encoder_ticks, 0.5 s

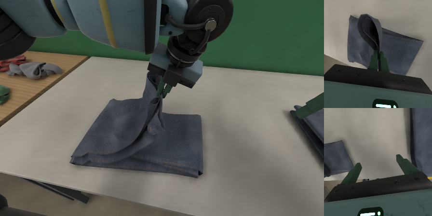R joints 143 67 -88 112 -73 94 49, 471 -313 1000, 13 18 -98, -1 -98 -18, 100. L joints 149 11 -100 90 -77 103 73, 511 65 991, 14 34 -93, -1 -94 -35, 5. Torso joints 320. Base. Head 10 45. Camera 221 14 1223, 70 12 -71, 17 -98 0
3678,2811,1050,3326,1219,3113,2606,100,3742,2170,907,3067,1168,3219,2876,5,320,0,0,2048,2162,2561

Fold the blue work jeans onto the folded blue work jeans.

3678,2812,1050,3326,1219,3113,2606,100,3689,2031,876,2969,1143,3204,2906,4,321,0,0,2048,2161,2561
